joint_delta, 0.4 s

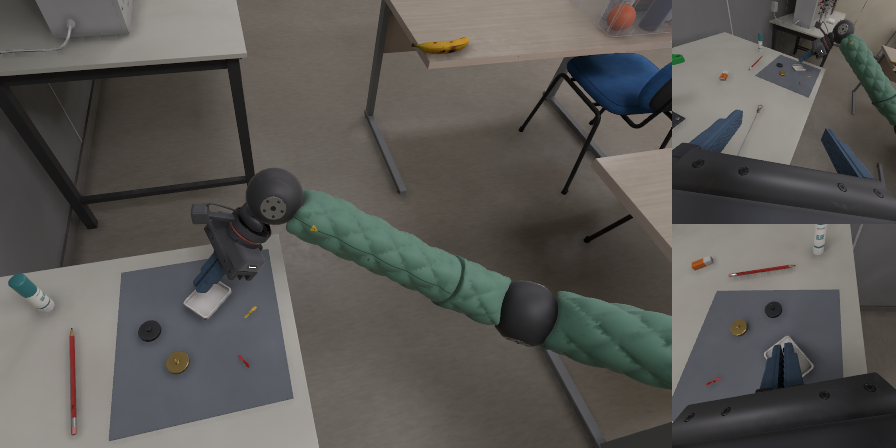R joints 52 12 -21 70 -126 81 -36, 1046 -105 57, 38 58 -72, 84 -55 0, 3. L joints 44 74 -42 143 47 -50 -140, 628 236 200, 75 -46 -47, -54 -84 -4, 110. Torso joints 568. Camera 725 119 696, 22 -56 -80, -90 -44 6

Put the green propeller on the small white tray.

R493502499501502496496501 L500500500500499500500500
